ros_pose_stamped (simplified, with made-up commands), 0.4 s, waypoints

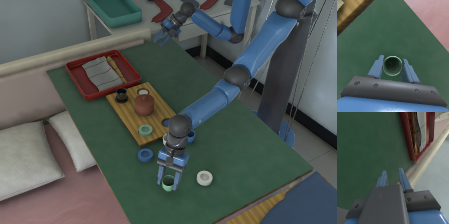R 502 -235 87, 67 0 -75, 75 0 67, 33. L 672 628 54, 23 29 -93, 78 -63 0, 49. Base. Camera 884 1376 1097, -20 -71 -67, -97 25 2
right_pose: {position: {x: 0.5022, y: -0.2354, z: 0.0866}, orientation: {x: 0.660, y: 0.661, z: 0.253, w: 0.251}}
right_gripper: {position: 0.0326}
left_pose: {position: {x: 0.6717, y: 0.6281, z: 0.0543}, orientation: {x: -0.886, y: -0.423, z: -0.170, w: 0.083}}
left_gripper: {position: 0.0485}
base: {forward: 0.0000, left: 0.0000, turn_left: 0.000}

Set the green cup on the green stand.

right_pose: {position: {x: 0.5021, y: -0.2354, z: 0.0866}, orientation: {x: 0.660, y: 0.661, z: 0.253, w: 0.251}}
left_pose: {position: {x: 0.6735, y: 0.6106, z: 0.0759}, orientation: {x: -0.885, y: -0.425, z: -0.170, w: 0.083}}
left_gripper: {position: 0.0443}
base: {forward: 0.0000, left: 0.0007, turn_left: 0.000}
